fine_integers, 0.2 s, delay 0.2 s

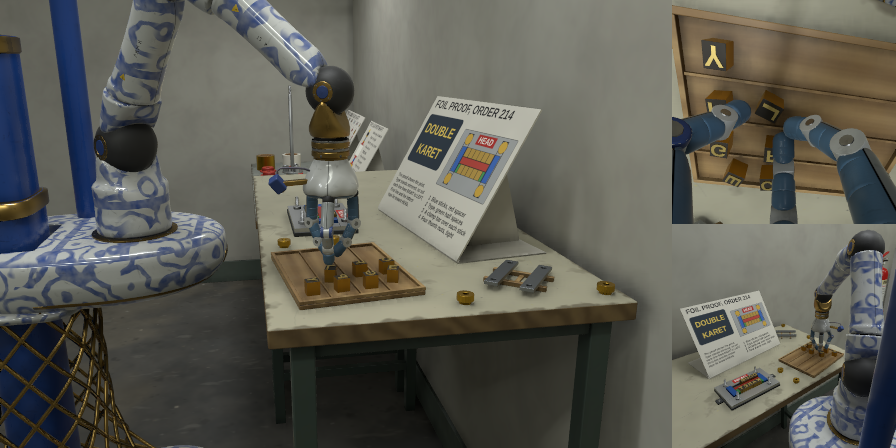R 412 -245 58, -1 0 -100, 24 97 0, 20, tips 0 -38 147, 7 4 147, -8 4 147. Base. Camera 291 -1189 359, 13 96 -26, 99 -14 -2
41214,-24510,5780,-3820,-31098,-11,2049,0,-3789,14678,721,428,14681,-753,388,14688,0,0,0

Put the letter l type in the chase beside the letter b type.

41221,-24511,4580,-3812,-31101,-9,1957,0,-3834,14667,610,449,14580,-704,379,14665,-8,14,0
